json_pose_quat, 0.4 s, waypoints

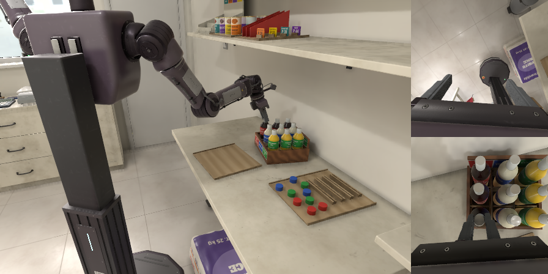R 570 -555 163, 17 -33 -93, -90 -43 -1, 21. L 433 298 507, 0 0 -100, 0 -100 0, 110. Base. Camera -700 -607 647, 87 26 -42, 27 -96 -4
{"right": {"position": [0.570, -0.555, 0.163], "rotation": [0.098, 0.831, -0.523, 0.162], "gripper": 0.021}, "left": {"position": [0.433, 0.298, 0.507], "rotation": [0.000, -1.000, 0.000, 0.001], "gripper": 0.110}, "base": [0.000, 0.000, 0.000]}

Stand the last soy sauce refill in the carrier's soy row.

{"right": {"position": [0.570, -0.555, 0.154], "gripper": 0.000}, "left": {"position": [0.432, 0.298, 0.507]}}
